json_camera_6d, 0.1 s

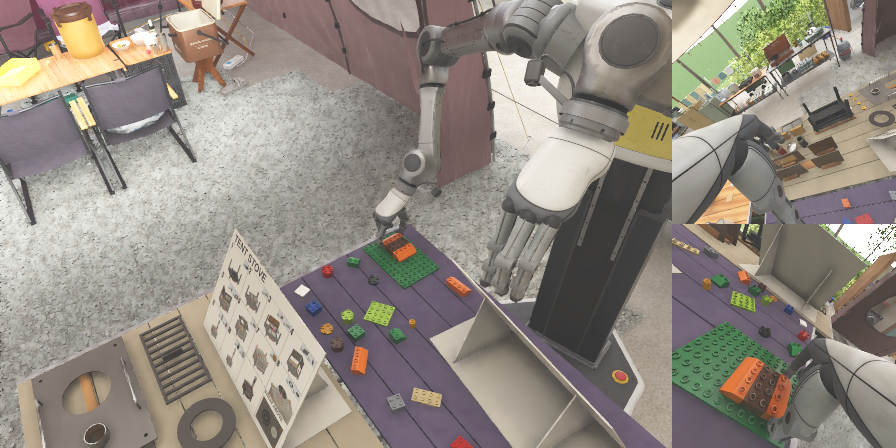R 163 40 1469, 9 74 66, -84 42 -36, 38, tips 12 13 134, 16 88 135, 7 48 68, -11 46 60. L 218 30 588, 8 74 67, 68 -53 51, 104, tips 9 10 133, 25 -112 135, 7 -113 135, -11 -113 131. Base. Camera 1057, -7 -74 -67
{"right": {"position": [0.163, 0.040, 1.469], "rotation": [0.540, 0.524, -0.659, -0.837, 0.415, -0.356], "gripper": 0.038, "thumb": [0.012, 0.013, 0.134], "index": [0.016, 0.088, 0.135], "middle": [0.007, 0.048, 0.068], "ring": [-0.011, 0.046, 0.060]}, "left": {"position": [0.218, 0.030, 0.588], "rotation": [-0.730, -0.417, 0.542, 0.679, -0.531, 0.507], "gripper": 0.104, "thumb": [0.009, 0.010, 0.133], "index": [0.025, -0.112, 0.135], "middle": [0.007, -0.113, 0.135], "ring": [-0.011, -0.113, 0.131]}, "base": [0.000, 0.000, 0.000]}

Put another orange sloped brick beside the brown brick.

{"right": {"position": [0.162, 0.041, 1.468], "rotation": [0.540, 0.523, -0.659, -0.837, 0.416, -0.356], "gripper": 0.037, "thumb": [0.012, 0.012, 0.134], "index": [0.016, 0.089, 0.135], "middle": [0.007, 0.048, 0.068], "ring": [-0.011, 0.045, 0.061]}, "left": {"position": [0.218, 0.030, 0.588], "rotation": [-0.730, -0.417, 0.541, 0.679, -0.531, 0.507], "gripper": 0.104, "thumb": [0.009, 0.010, 0.133], "index": [0.025, -0.112, 0.135], "middle": [0.007, -0.113, 0.135], "ring": [-0.011, -0.113, 0.131]}, "base": [0.000, 0.000, 0.000]}
